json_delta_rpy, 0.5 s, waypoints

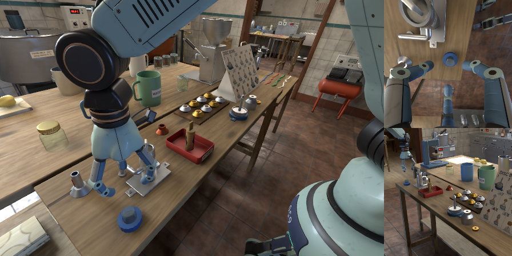R 490 147 140, -1 0 -100, -72 69 0, 63, tips 0 -40 147, 34 20 146, -34 20 146. Base. Camera 287 354 457, 23 -79 -56, -95 -32 6

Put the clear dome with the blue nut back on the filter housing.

{"arm": {"position": {"x": -4.2, "y": 21.8, "z": -59.0}, "rotation": {"roll": 0.4, "pitch": -0.3, "yaw": 3.8}, "grip": 0.45, "thumb": {"thumb_x": 0.0, "thumb_y": 0.2, "thumb_z": 0.0}, "index": {"index_x": 0.3, "index_y": 0.3, "index_z": 0.1}, "middle": {"middle_x": -0.3, "middle_y": 0.3, "middle_z": 0.1}}}
